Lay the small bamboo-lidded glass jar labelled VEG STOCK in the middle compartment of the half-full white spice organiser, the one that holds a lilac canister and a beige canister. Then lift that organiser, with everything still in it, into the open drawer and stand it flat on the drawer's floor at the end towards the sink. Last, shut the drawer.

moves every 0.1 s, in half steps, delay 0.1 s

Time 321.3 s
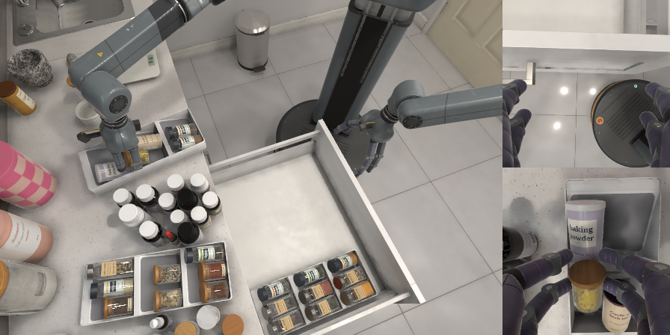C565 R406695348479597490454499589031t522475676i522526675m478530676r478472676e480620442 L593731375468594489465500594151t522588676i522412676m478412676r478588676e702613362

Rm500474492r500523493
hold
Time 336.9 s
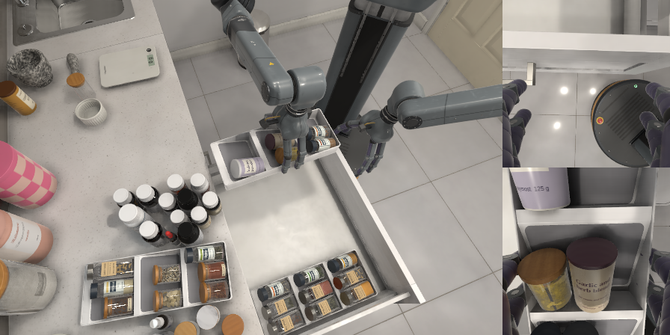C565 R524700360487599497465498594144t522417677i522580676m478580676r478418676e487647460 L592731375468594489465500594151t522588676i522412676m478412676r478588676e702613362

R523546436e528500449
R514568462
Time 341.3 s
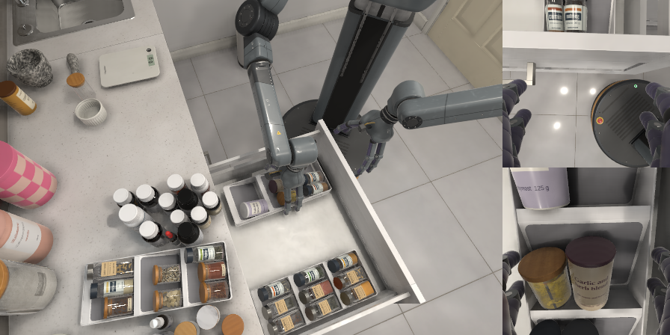C565 R529753347487599496466500594151t522406673i522593673m478594673r478406672e505657447 L592731375468594489465500594151t522588676i522412676m478412676r478588676e702613362

R500444500
R500430500 L495500497
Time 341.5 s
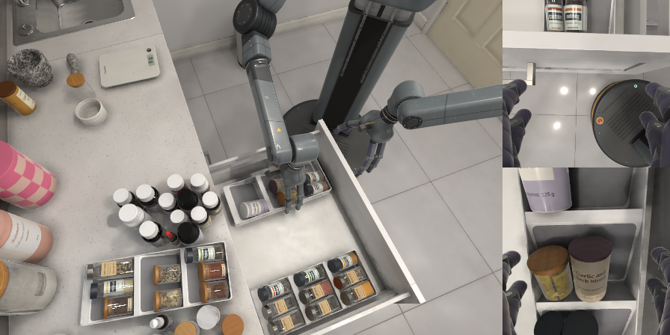C565 R529748347487599495466500594151t522406673i522594673m478594673r478406672e503656448 L592731375468594489465500594151t522588676i522412676m478412676r478588676e702613362

R500420500 L483500494
R500412500 L474500489
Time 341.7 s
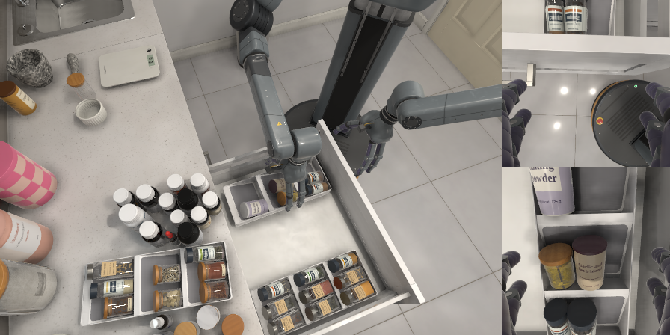C565 R529740347487599495466500594151t522406673i522594673m478594673r478406672e501654448 L591731375468594489465500594151t522588676i522412676m478412676r478588676e701613361

R500404500 L469500487498502499500
R499400502e480482499 L464498487497502501500
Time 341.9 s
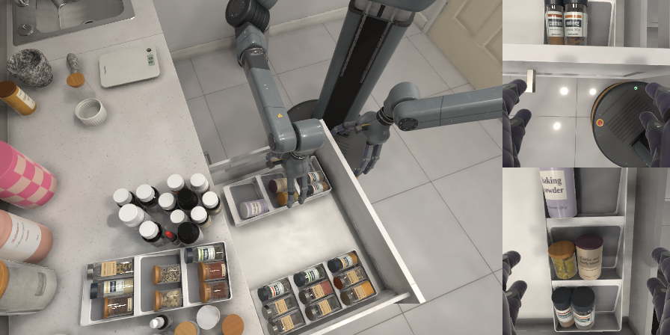C565 R529730347487599495466500594151t522406673i522594673m478594673r478406672e498652449 L588731373468594489466500594151t522588676i522412676m478412676r478588676e699614360

R496398504 L462498487498500504500
R492404516 L453500483499500506500
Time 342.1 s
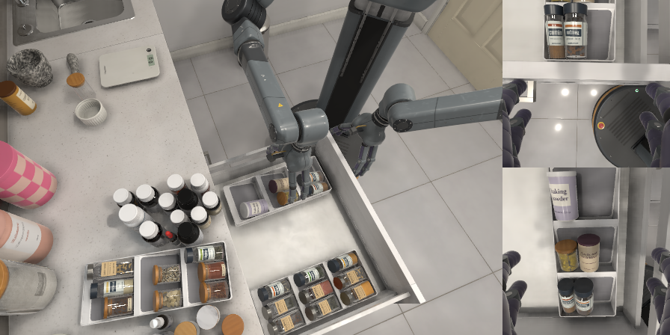C565 R529719348487599495466501594151t522406673i522594673m478594673r478406672e495650449 L585731372468594488466500594151t522588676i522412676m478412676r478588676e696615359

R481412533 L425502471497500510500
R467428553 L406502464496502513500
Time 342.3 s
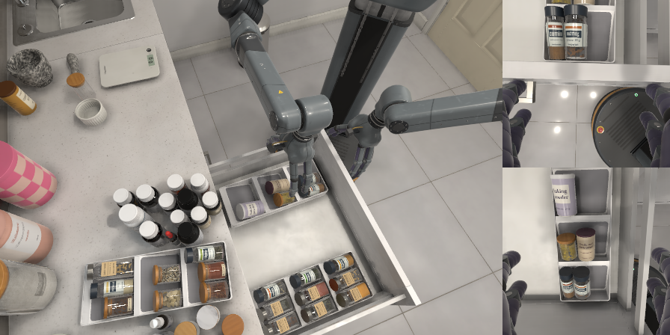C565 R528708350487599494466501594151t522406673i522594673m478594673r478406672e492647449 L580731370466593487465500594151t521588676i522412676m478412676r478588676e693616358

R457446568 L396502461495502515500t502500500
R453456580 L396502461495500515500e431518486
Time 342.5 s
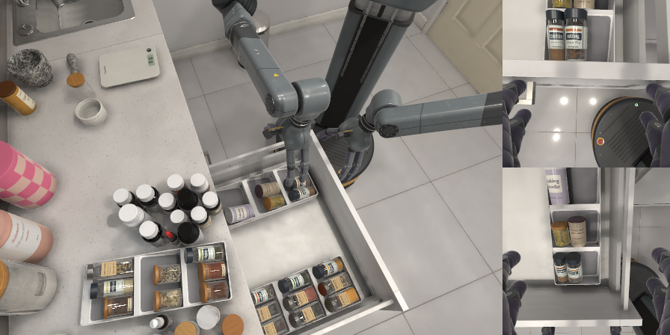C565 R524701357487599494466501594151t522406673i522594673m478594673r478406672e488645454 L569732366461591486466500594151t521588676i522412676m478412676r478588676e687618356

R454458582 L398500462495500515500
R454460582e461470579 L402500464495500515500i500501500
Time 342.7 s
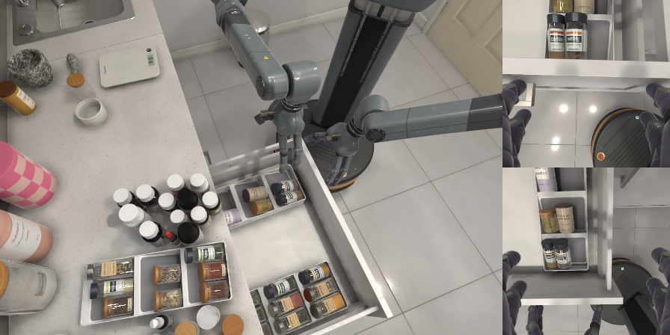C565 R519696365487599494466501594151t522406673i522594673m478594673r478406672e482642462 L558732362457589484466500594151t522588676i522412676m478412676r478588676e679620354

R454460582e464466580 L402500464495500515500
R455460580 L402502464495500515500i500501501
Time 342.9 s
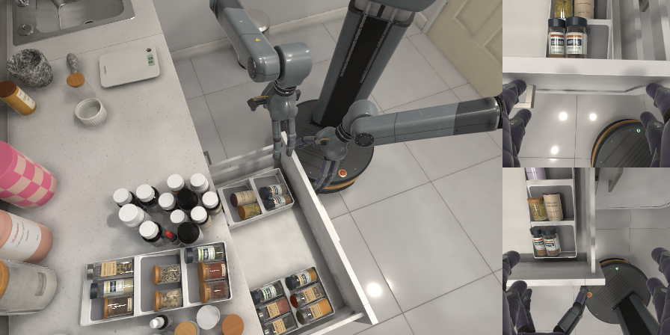C565 R514692374487599494465501594151t522406673i522594673m478594673r478406672e478638471 L547732358452586483466500594151t522588676i522412676m478412676r478588676e672622354

R458464575 L400500463495500515500
R463470564 L402500464493500514500t502499500
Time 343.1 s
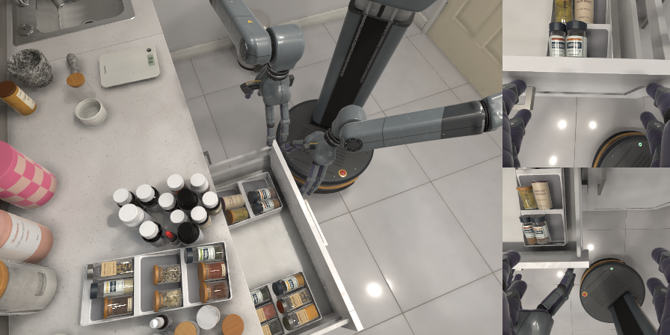C565 R510687383487599494465501594151t522406673i522594673m478594673r478406672e474633480 L536732354448583481466500594151t522588676i522412676m478412676r478588676e665625354

R472478546 L403502465493500514500
R484486528 L403504465495500515500i500502500
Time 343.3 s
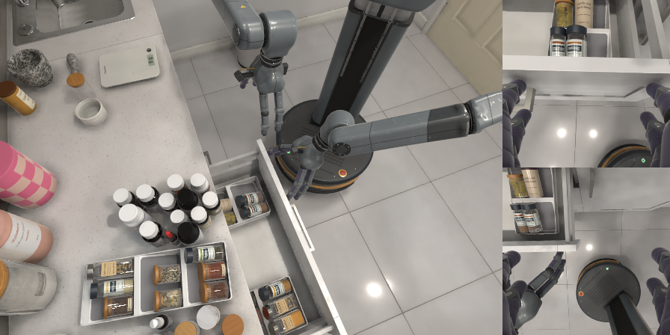C565 R506684389487599495466501594151t522406673i522594673m478594673r478406672e471628488 L525733351444580479466500594151t522588676i522412676m478412676r478588676e657627354

L403504465495500515500
R497500501 L403502465495500515500
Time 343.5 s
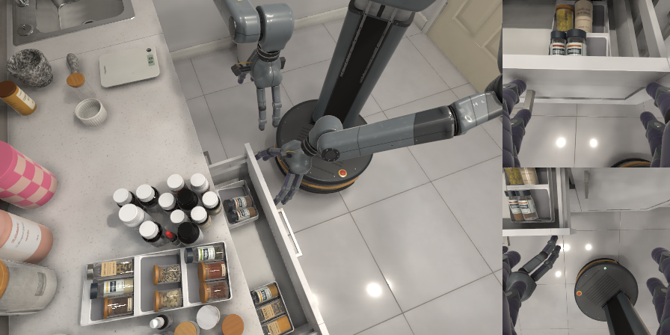C565 R505683392487599495466500594151t522406673i522594673m478594673r478406672e470625492 L515733347439577478466500594151t523588676i522412676m478412676r478588676e649630356

L403502465495500515500t501500501
L410502466496500513500
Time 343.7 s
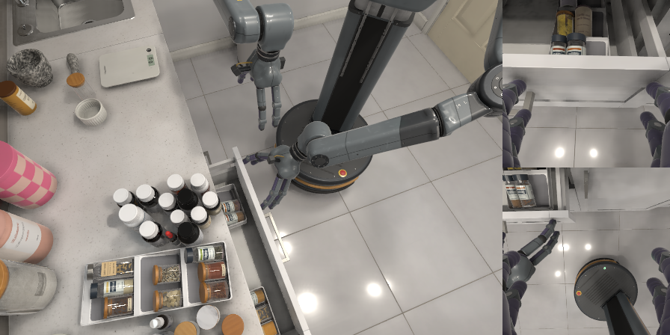C565 R505683392487599495466500594151t522406673i522594673m478594673r478406672e470625492 L504733343435573477466500594151t523588676i522412676m478412676r478588676e641632358

L422502472495500511500
L437504478496500509500t500499500e435502528
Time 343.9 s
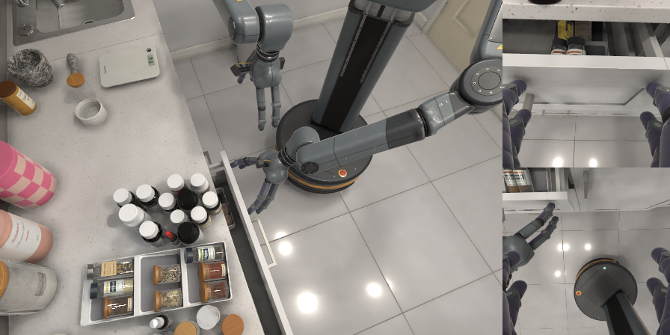C565 R505683392487599496466500594151t522406673i522594673m478594673r478406672e470625492 L494733339432569476466500594151t523588676i522413676m478412676r478588676e632633361

L453504483
L462502483t499500500
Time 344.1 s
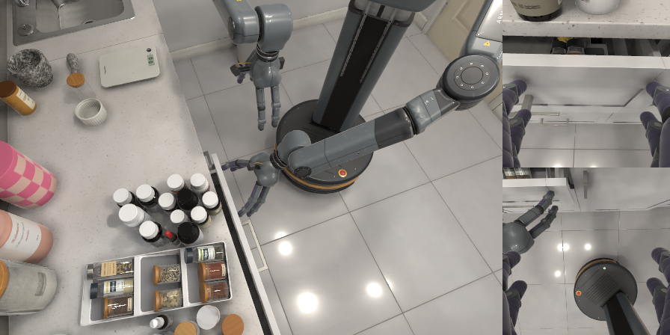C565 R505683392487599496466500594151t522406673i522594673m478594673r478406672e470625492 L487733337430567475466500594151t523587676i522413676m478412676r478588676e625633364

L462500483i500500501
L463500484t499500500
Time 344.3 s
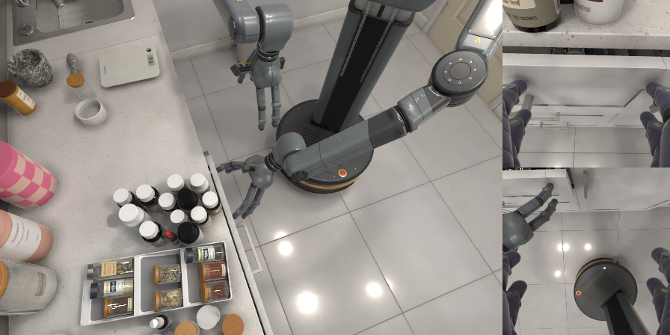C565 R505683392487599496466500594151t522406673i522594673m478594673r478406672e470625492 L483734336430567475466500594151t523588676i522413676m478412676r478588676e619633367

L468500488
L477502493
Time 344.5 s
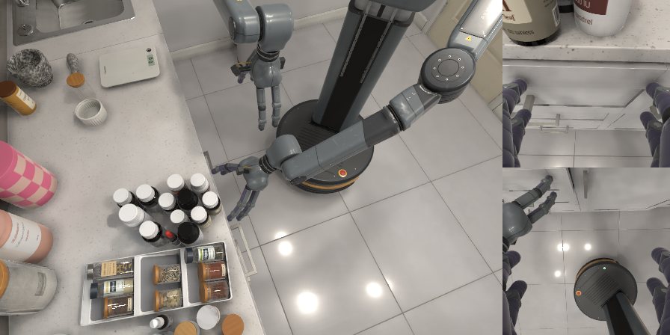C565 R505683392487599496466500594151t522406673i522594673m478594673r478406672e470625491 L479733334430567475466500594151t522587676i522413677m478412676r478588676e615635371

L485500495i500500499
L487500494
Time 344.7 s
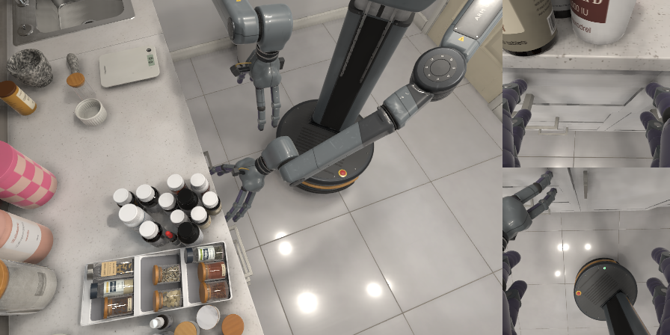C565 R505683392487599496466500594151t522406673i522594673m478594673r478406672e470625492 L477734333430567475466500594151t522587676i522413677m478412676r478588676e612637374

L487500496
L490502497
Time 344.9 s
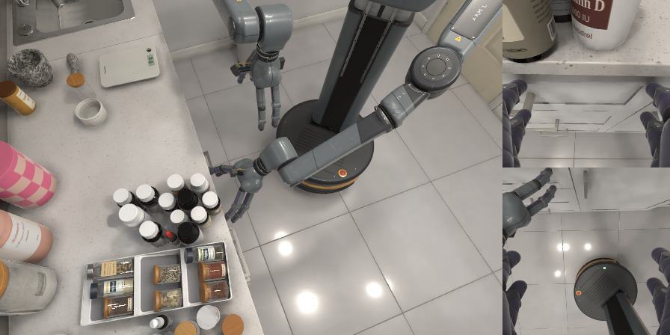C565 R505683392487599496466500594151t522406673i522594673m478594673r478406672e470625491 L475733333430567475467500594151t522587676i522413676m478412676r478588676e611638376

L495500497
hold
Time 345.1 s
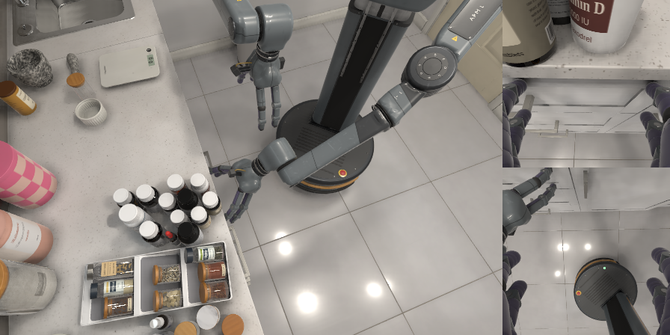C565 R505683392487599496466500594151t522406673i522594673m478594673r478406672e470625491 L474733332430567475466500594151t522587676i522412675m478412676r478588676e609639378

hold
Li500500501
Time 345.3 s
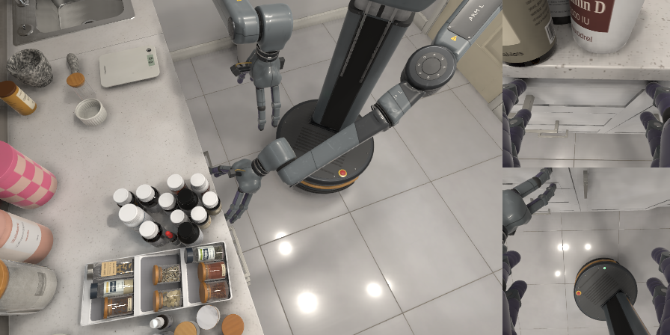C565 R505683392487599496466500594151t522406673i522594673m478594673r478406672e470625492 L474734332430567475466500594151t522587676i522412675m478412676r478588676e609639379

L500500500500500500500
R498502499
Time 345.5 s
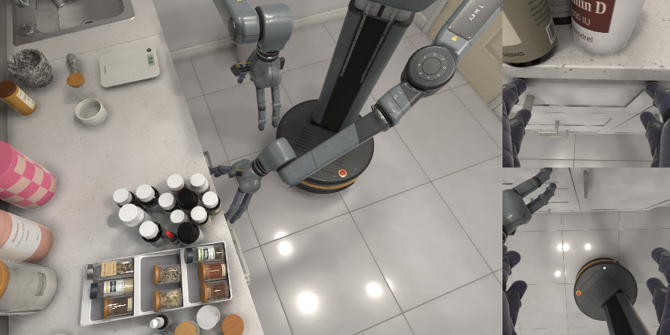C565 R505683392487599496466500594151t522406673i522594673m478594673r478406672e470625492 L474734332430567475466500594151t522587676i522412676m478412676r478588676e609639379

hold
R498502499 Li500501500
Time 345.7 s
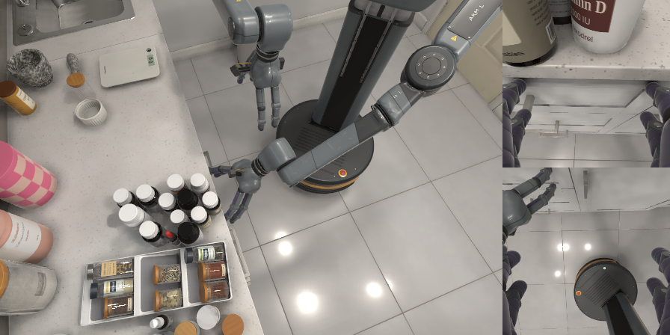C565 R504683392487599496466500594151t522406673i522594673m478594673r478406672e470625492 L474734332430567475466500594151t522587676i522412676m478412676r478588676e609639379

hold
hold
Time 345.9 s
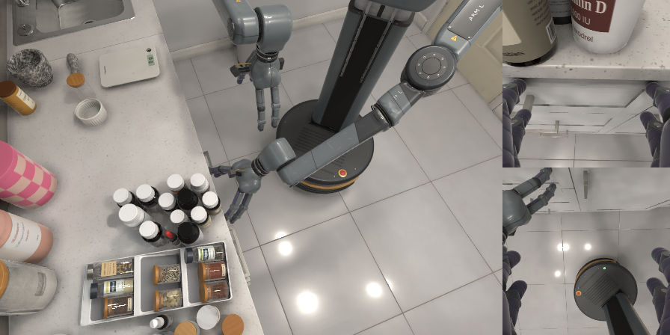C565 R504683392487599496466500594151t522406673i522594673m478594673r478406672e470625492 L474734332430567475466500594151t522587676i522412676m478412676r478588676e609639379

Li500501500
L501498503
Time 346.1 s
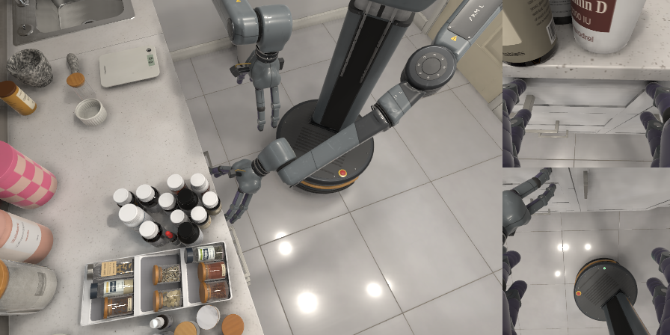C565 R504683392487599496466500594151t522406673i522594673m478594673r478406672e470625492 L474734332430567475466500594151t522587676i522412676m478412676r478588676e609639379

L511492505
L527486509
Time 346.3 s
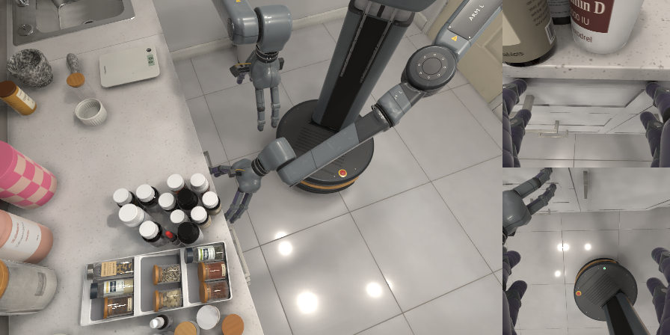C565 R504683392487599496466500594151t522406673i522594673m478594673r478406672e470625492 L474733332430567475466500594151t522587676i522413676m478412676r478588676e609639378

L542484514
L551484519e553464444
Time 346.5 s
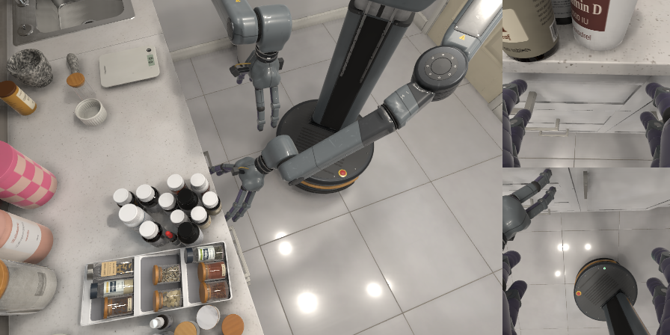C565 R504683392487599496466500594151t522406673i522594673m478594673r478406672e470625492 L478732333430566474466500594151t522587676i522413676m478412676r478588676e612636373

L553480520i500499500e562480453
L556476522
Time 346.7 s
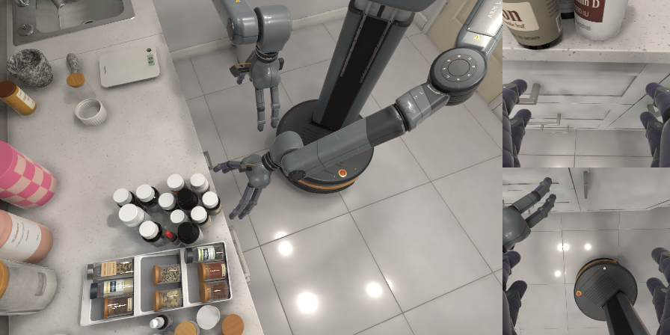C565 R504683392487599496466500594151t522406673i522594673m478594673r478406672e470625492 L483730335430566474466500594151t522587676i522413676m478412676r478588676e617631367

L564470523
L561472522
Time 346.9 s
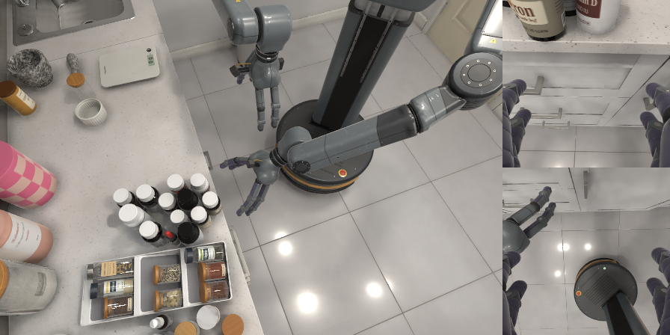C565 R504683392487599496466500594151t522406673i522594673m478594673r478406672e470625492 L490727338430566474466500594151t522587676i522412676m478412676r478588676e625630362

L546480516
L524490510
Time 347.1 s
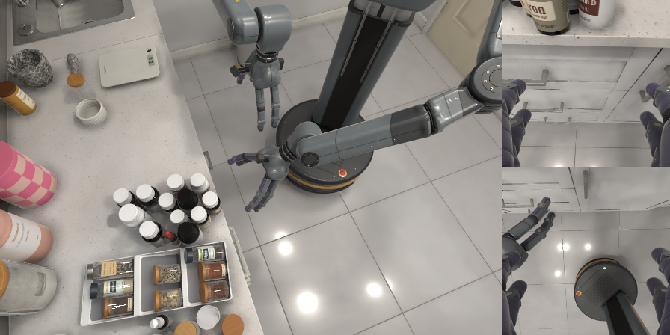C565 R504683392487599496466500594151t522406673i522594673m478594673r478406672e470625492 L496724340430566475466500594151t522587676i522412676m478412676r478588676e634629359

L507496504
hold
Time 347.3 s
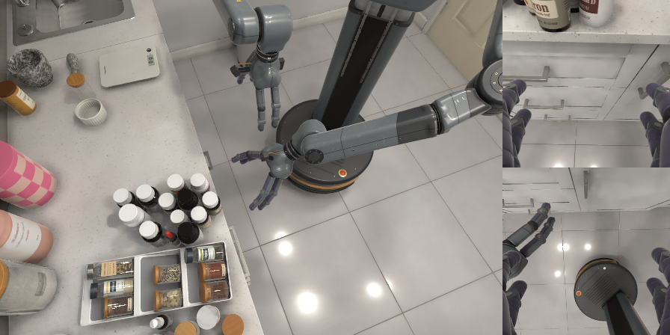C565 R504683392487599496466500594151t522406673i522594673m478594673r478406672e470625492 L498723341430567475466500594151t522587676i522412676m478412676r478588676e638629358

L500500500
hold
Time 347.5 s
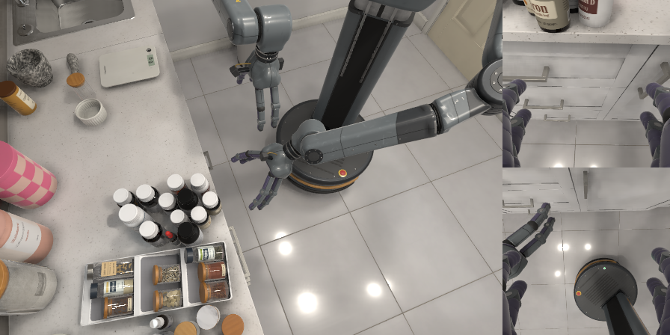C565 R504683392487599496466500594151t522406673i522594673m478594673r478406672e470625492 L498723341430567475466500594151t522587676i522412676m478412676r478588676e638629358

hold
hold
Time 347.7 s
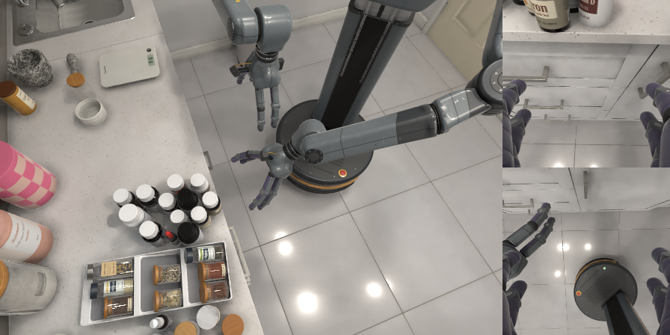C565 R504683392487599496466500594151t522406673i522594673m478594673r478406672e470625492 L498723341430567475466500594151t522587676i522412676m478412676r478588676e638629357

L502500501
hold
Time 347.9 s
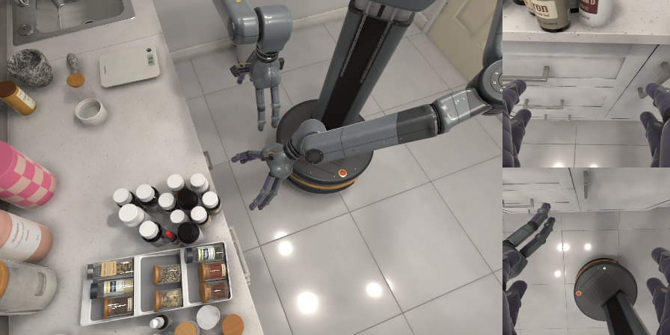C565 R504683392487599496466500594151t522406673i522594673m478594673r478406672e470625492 L498723341430567475466500594151t522587676i522412676m478412676r478588676e638629357

hold
hold
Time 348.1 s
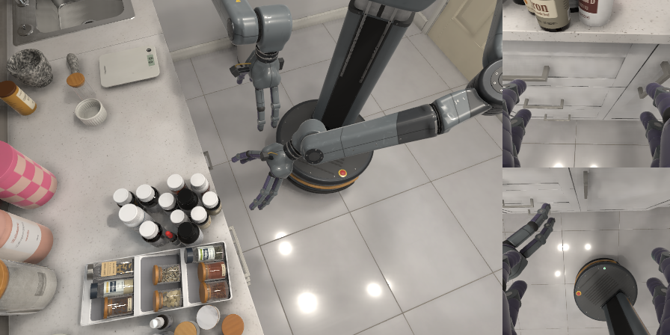C565 R504683392487599496466500594151t522406673i522594673m478594673r478406672e470625492 L498723341430567475466500594151t522587676i522412676m478412676r478588676e638629357

hold
hold
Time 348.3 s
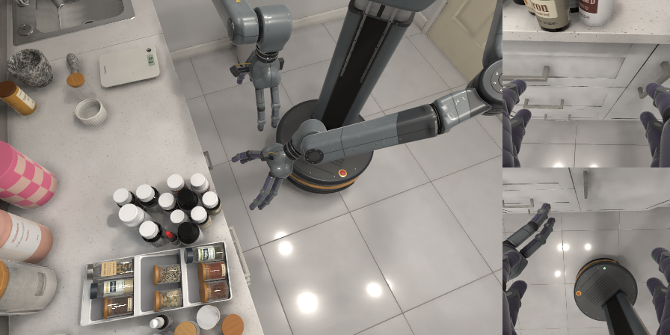C565 R504683392487599496466500594151t522406673i522594673m478594673r478406672e470625492 L498723341430567475466500594151t522587676i522412676m478412676r478588676e638629357

hold
hold
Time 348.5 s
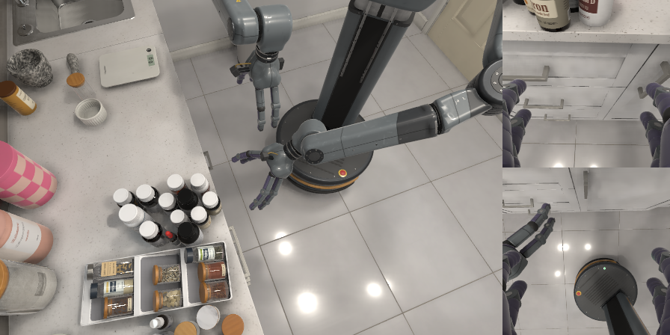C565 R504683392487599496466500594151t522406673i522594673m478594673r478406672e470625492 L498723341430567475466500594151t522587676i522412676m478412676r478588676e638629357

hold
hold
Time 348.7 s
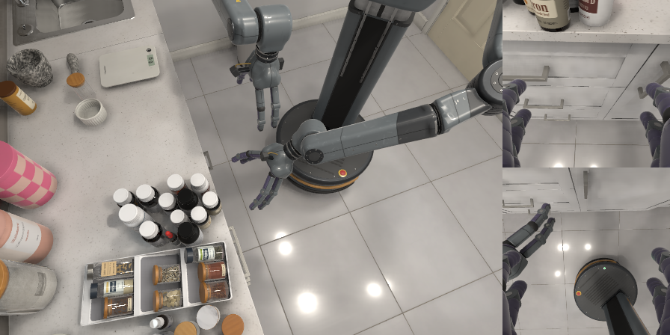C565 R504683392487599496466500594151t522406673i522594673m478594673r478406672e470625492 L498723341430567475466500594151t522587676i522412676m478412676r478588676e638629357

hold
hold
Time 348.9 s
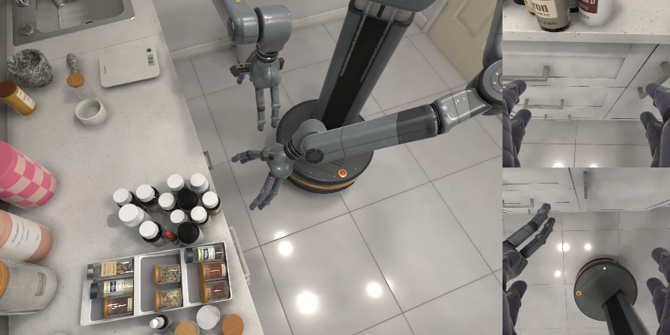C565 R504683392487599496466500594151t522406673i522594673m478594673r478406672e470625492 L498723341430567475466500594151t522587676i522412676m478412676r478588676e638629357

hold
hold
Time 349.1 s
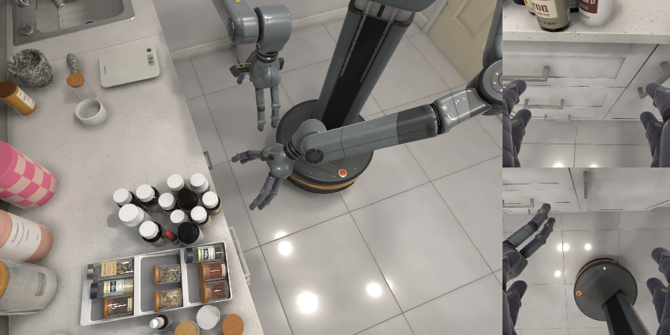C565 R504683392487599496466500594151t522406673i522594673m478594673r478406672e470625492 L498723341430567475466500594151t522587676i522412676m478412676r478588676e638629357

hold
hold
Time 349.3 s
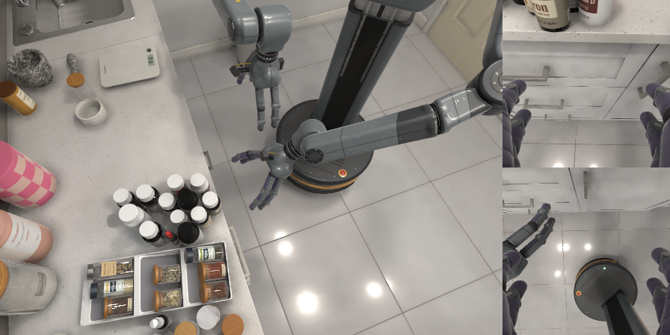C565 R504683392487599496466500594151t522406673i522594673m478594673r478406672e470625492 L498723341430567475466500594151t522587676i522412676m478412676r478588676e638629357

done
